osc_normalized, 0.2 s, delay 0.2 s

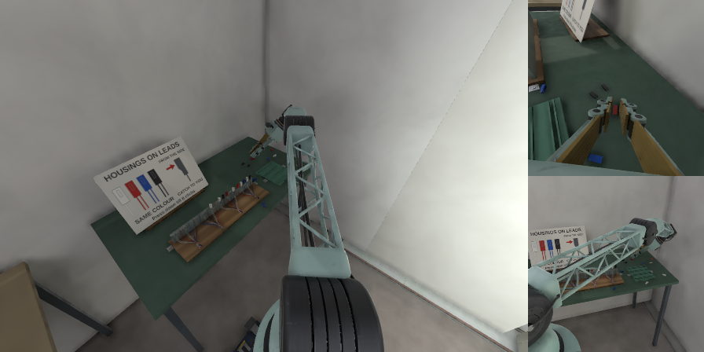R 826 -688 50, 40 59 -70, 83 -56 0, 19. Camera 34 145 820, 49 -58 -64, -76 -64 0

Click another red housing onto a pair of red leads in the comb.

[-0.002, 0.002, -0.031, 0.000, 0.000, 0.000, 0.78]
